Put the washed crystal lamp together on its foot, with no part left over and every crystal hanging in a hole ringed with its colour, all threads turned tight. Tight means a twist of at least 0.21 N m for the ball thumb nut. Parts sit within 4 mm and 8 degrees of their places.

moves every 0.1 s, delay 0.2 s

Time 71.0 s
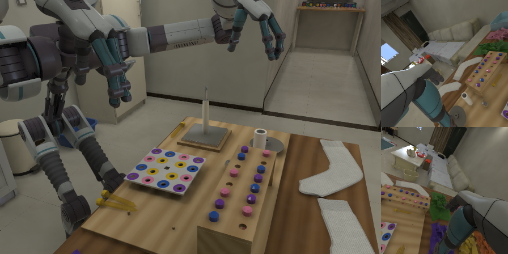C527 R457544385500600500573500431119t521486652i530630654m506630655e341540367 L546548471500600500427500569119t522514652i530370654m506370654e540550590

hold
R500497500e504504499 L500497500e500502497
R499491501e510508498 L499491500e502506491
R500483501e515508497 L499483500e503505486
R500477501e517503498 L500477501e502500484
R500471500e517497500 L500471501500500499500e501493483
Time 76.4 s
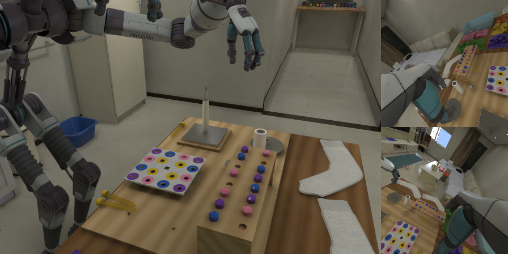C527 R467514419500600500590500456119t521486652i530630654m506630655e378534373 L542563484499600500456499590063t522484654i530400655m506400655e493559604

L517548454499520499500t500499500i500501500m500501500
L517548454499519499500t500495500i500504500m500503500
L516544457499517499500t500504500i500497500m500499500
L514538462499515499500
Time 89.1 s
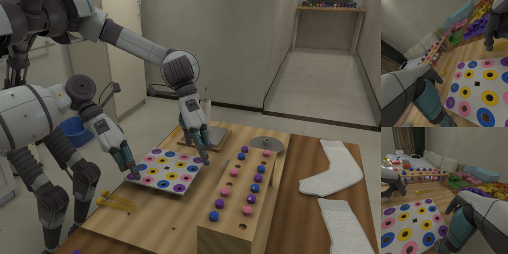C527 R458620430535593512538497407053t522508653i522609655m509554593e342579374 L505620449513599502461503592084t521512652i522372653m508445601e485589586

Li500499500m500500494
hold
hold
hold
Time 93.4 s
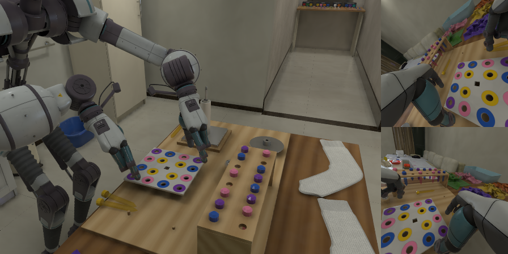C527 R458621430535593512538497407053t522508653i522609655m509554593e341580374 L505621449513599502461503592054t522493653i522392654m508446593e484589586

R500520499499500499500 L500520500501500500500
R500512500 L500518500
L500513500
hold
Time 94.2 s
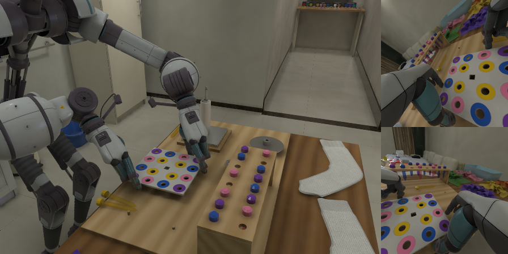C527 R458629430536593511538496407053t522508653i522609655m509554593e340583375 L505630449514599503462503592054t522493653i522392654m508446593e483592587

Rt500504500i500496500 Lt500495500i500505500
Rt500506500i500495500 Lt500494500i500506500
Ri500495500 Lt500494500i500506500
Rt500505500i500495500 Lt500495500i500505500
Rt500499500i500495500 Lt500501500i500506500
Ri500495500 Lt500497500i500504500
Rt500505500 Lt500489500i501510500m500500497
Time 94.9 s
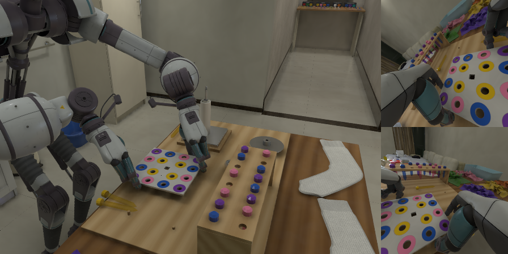C527 R458629430536593511538496408045t521512653i521601655m509554593e340583375 L505630449514599503462503592045t522488653i521399654m508446593e483592587

Rt500514499i501490499m500500496 Lt501481499i502515499m500501496
Rt501521498i502484498 Lt502480498i502517498
Rt502520498i502483498m500499496 Lt503480497i502519497m500500496
Rt504520498i503480498m500500496 Lt503481497i502520497m500500496
Rt504520498i503480498m500500496 Lt504481497m500500496
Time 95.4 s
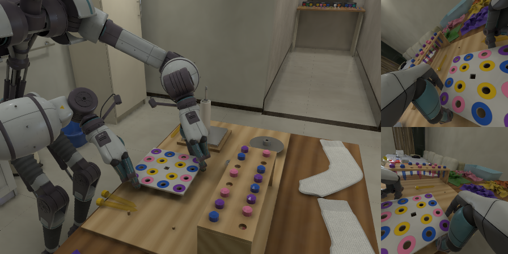C527 R457629430536593511538496407040t520516653i521599654m509554590e340583375 L506630450514599503462503592036t520482653i522404655m508446590e483592587

Rm500500496 Li503520497m500500496
Rt505520498m500500496 Lt505482498m500500496
Rm500500496
R502499501 L497498498i502518497m500500496
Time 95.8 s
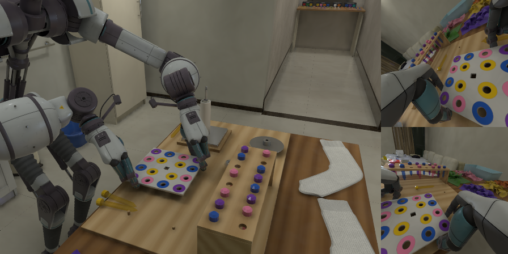C527 R457629429536593511538496407036t519518653i521597654m509554585e339583375 L506630450514599503462503592032t519479653i521406654m508446584e483592587

R502493501m500500497 L496493498
R502486502 L497486498
R503477503t506518498m500501498e508492497 L498476500t506482497m500498499
R505470507e514491497 L499469504
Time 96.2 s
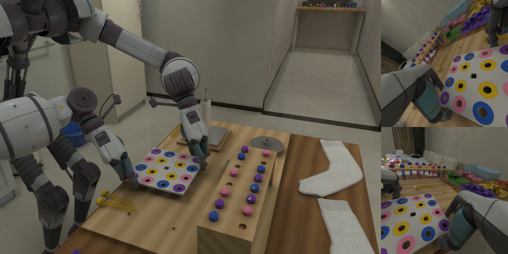C527 R457628429535593511538497407036t518519653i521596654m509554581e340582375 L506629450514599503462503592032t519478653i522407654m508446580e483591587

R510463515e525494500 L503462512
R514459523t507518498m500501499e536498504 L508458520
R518457530500499500500e546500507 L512456526
R520458533e552501511 L513458530
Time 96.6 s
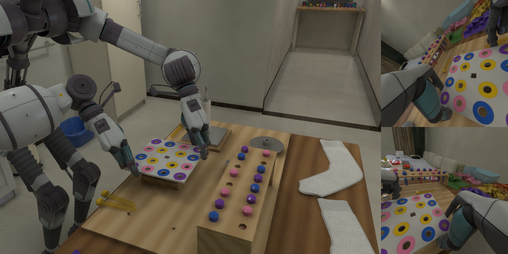C527 R459616433536593511538497407036t518519653i521596654m509555579e348580375 L508617453515599503462503592033t519478653i522407654m508444579e486585590

R521459534e556500514 L514459531
R521460535e558498517 L514460532
R521462536t508519497i502482497e559492518 L514461533500500501500t507482497
R522462537e559474514 L515462534
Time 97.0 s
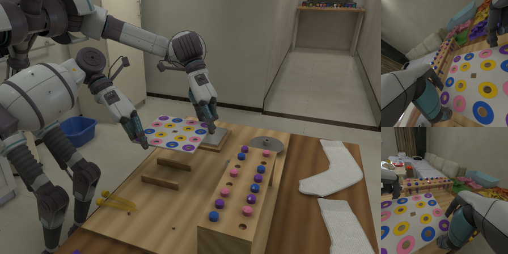C527 R466600445535593511538497408037t519519653i521596654m509556578e368579379 L515601465515599503462503592032t519478653i521407654m508444579e489577601

R522463538e559456511 L515463535
R523464539500499499500e557441510 L516464535
R523466540e553436513 L516466536
R524467540e550433518 L516466537499500500500
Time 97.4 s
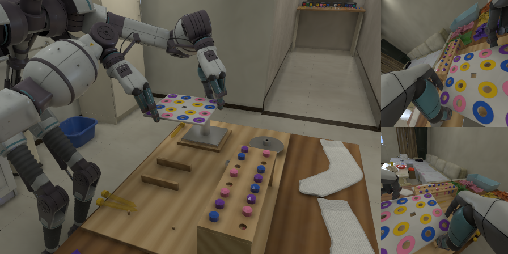C527 R473586459535593511539496408036t519519653i521596654m509556578e390565384 L522587479514599503461503592033t519478653i521407654m508444579e489569612

R524469542e548432524 L517469539
R524475544501499500500e543432527 L517475540500499501500
R525483544t509518498e539433532 L518483541t508482497
R524494541e533438533 L517493538
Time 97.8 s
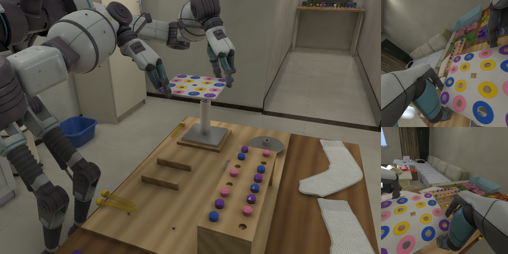C527 R480576472536593511539496408036t519519653i521596654m509556578e405545389 L530576493515599503461504592033t519478653i521406654m508444579e487563620

R519510531e524455527 L511511527
R512521518e514478517 L506521515
R506522507e507497508 L499523504
R504514502 L497514498
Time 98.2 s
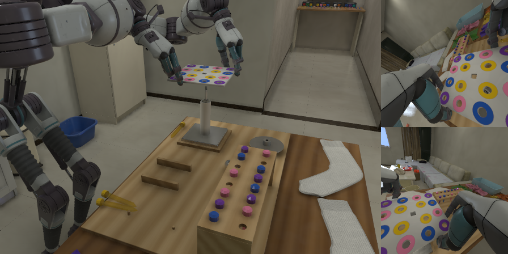C527 R489575488535593512540496408037t519519653i521596654m509556578e419521402 L538575509514599503460503592033t519478653i521406654m508444579e482562632

hold
R502502501 Lt509482497
L496498498
hold
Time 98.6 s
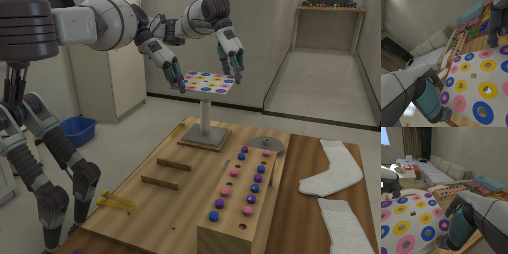C527 R489580489535593512540497408036t519519653i521596654m509556578e419522403 L539581510514599503460503592033t519478653i521407654m508444579e481563634

Rt510519498
R504500501500500500500 L497500497
R504501502 L497502498499500501500
R505507502 L498508498
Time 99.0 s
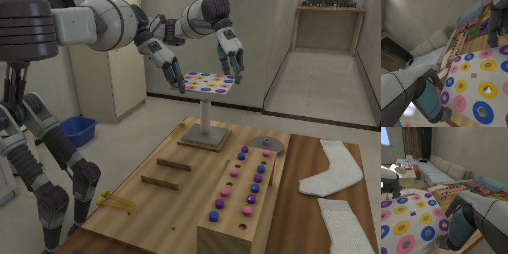C527 R490580489535593512540497408036t519519653i521596654m509556578e419522403 L539581510514599503460503592033t520478653i521407654m508444579e481563634

R504514502 L497515498
R504522501 L496522497t510482497i501517497
R503525501e504513504 L496525497
R503523501 L496523497
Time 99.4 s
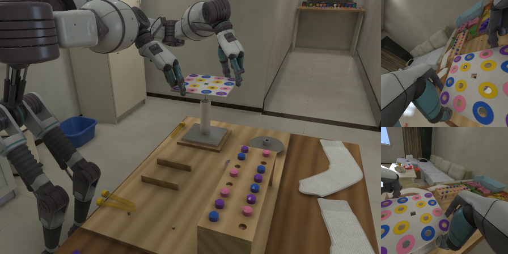C527 R490584489534593512540497408036t520519653i521596654m509556578e420525403 L539586510513599503460503592033t520478653i521407654m508444579e480565634

R503517502 L495518498
R502510502500500500500 L495510498
hold
R503500501
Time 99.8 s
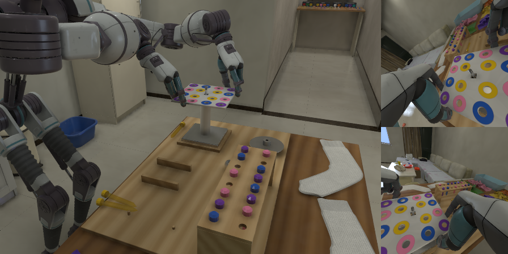C527 R490593489534593512540497408036t520519653i521596654m509556578e421529403 L539594510513599503460503592033t520478653i521407654m508444579e479568635

R503499501
hold
L496500497
R503500501 L495502497t511482497
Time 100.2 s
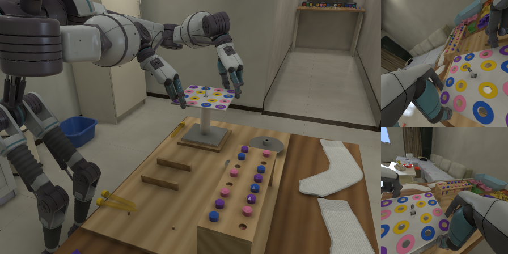C527 R490594489534593512540497409036t520519653i521596654m509556578e421530403 L539595510513599503460503592032t520478653i521407654m508444579e479568635

R503502500 L495503497499500501500
R503504500 L495505497
R503505501t510519498i501483498 L495505497
R503504501 L495504497
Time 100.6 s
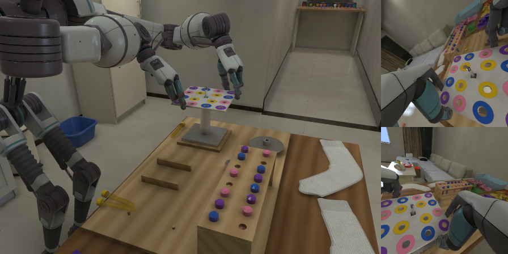C527 R490595489534593512540497409036t520519653i521596654m509556578e420530403 L539596510513599502460503592032t520478653i521407654m508444579e478569636

R503503501 L495503497
R503501501
hold
hold
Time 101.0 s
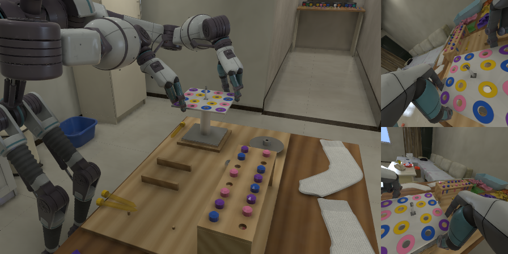C527 R490596489534593512541497409036t520520653i521597655m509556578e420531403 L539598510513599502460503592032t521478653i521407654m508444579e478569636

Rt510517498 Lt510483497i501516497
R503500501t505508499i500492499 L496501497t505492499i500508499
Rt500499500i500500501 L497501497t500501500i500500501
R502500501i500501500 Li500499500
R501501500 L498500498
R498501499t501500500i500500499 L501500500t502500500i500500499
R495500497t501499500i500501500e497496496 L504500501t502501500i500499500
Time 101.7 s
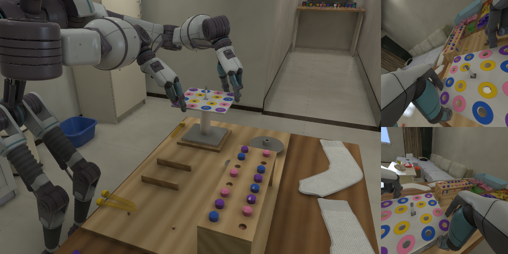C527 R490596489534593512540497409039t519518653i521599655m509556578e421532403 L539598510513599502460503592036t518480653i521404655m508444579e478569635

R492495496t502494500i500505500m500500501 L507496503t502505500i500495500m500500501
R490487494m500499507 L509489505t502506500m500501506
R489476490499498501500t501496500i500503500m500498509 L508477507500497501500t501504500m500500507e503488501
R489470482499496502500t501499500m500498509 L502471510499494503500m500500507e502485505
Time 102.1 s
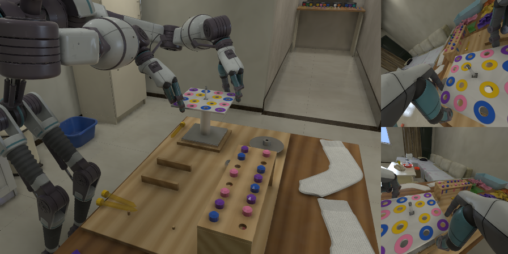C527 R488595488535593512540497408044t520515653i521602655m509556579e419530401 L541597511512599502460503592039t520483653i521402654m508444580e479569635

R490467465499492503500m500500507 L484473518497488507500m500500507
R490470449498488505500i501499500m500500505e444479455 L466482527495482510500m500501506
R490472438498485505500e430480451 L454494534493477512500m500501505
R490474436497484505500m500500502e425483454 L450504535491475513500
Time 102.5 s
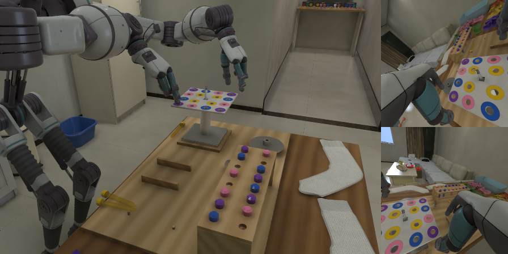C527 R484584478531594513547497412046t521512653i521603655m509554590e405521390 L538587516506600500450503586043t521485653i521399654m508445589e476564642

R491476436497483505500e425489461 L451515534489474513500
R492478436496483506500e428491468 L454524533488474512500
R492481435496483506500e431496474 L456537530488475511500
R493480434495482505500e436499480 L459543527488477510500
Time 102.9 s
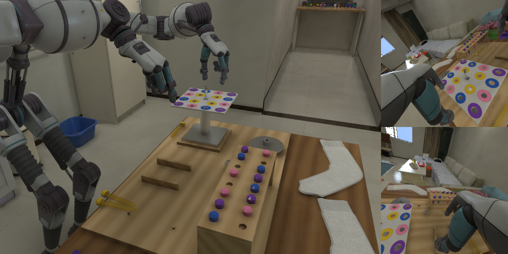C527 R480575456522596515564497423045t521512653i522603655m509554592e382517377 L521588528493599488426503567043t521485653i521399654m508446593e465560658

R492481434495482504500e441501485 L465551522491484507500
R492481434494482504500e446503488 L473555517495491504500
R492483435494482504500e453502492 L482557511
R493484435494482504500e459505494 L491552507
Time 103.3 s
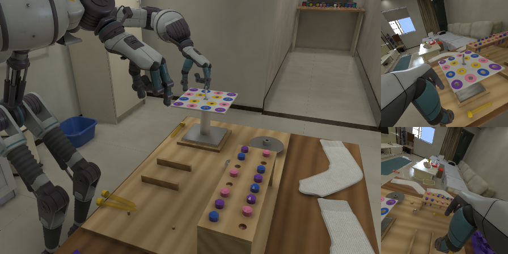C527 R475566427510599512583498444046t521512653i522603655m509554593e351516367 L503607539487594469408501540043t521485653i521399654m508446593e446548677

R493482435494483503500e464504496 L497538503500500500500
R492484435494484503500e471502498 L498525501
R492485439495486502500 L499511500
R493486446496488501500
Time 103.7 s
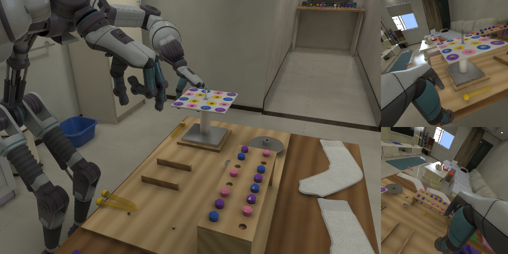C527 R472560404503600506593499463045t521512653i522603655m509554593e339517366 L500625542487594468408500538043t521485653i521399654m508446593e445551677

R494491461497492501500
R497494475497495500500
R499498489
hold
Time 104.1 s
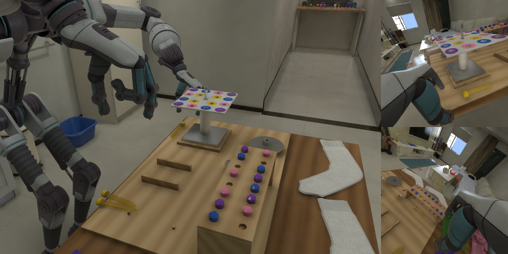C527 R469554381501600501598500480045t521512653i522603655m509554593e332519365 L499627542487594468407500538043t521485653i521399654m508446593e445552677

hold
hold
hold
Lt500496500i500504500
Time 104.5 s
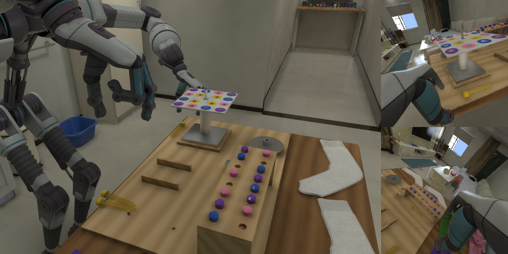C527 R468554379501600500598499481045t521512653i522603655m509554593e331519365 L499627542487594468407500538043t521485653i521399654m508446593e445552677

Lt500492500i500507500
Lt500489500i501510500
Lt500489500i501511500
Lt500490500i501510500
Li500504500
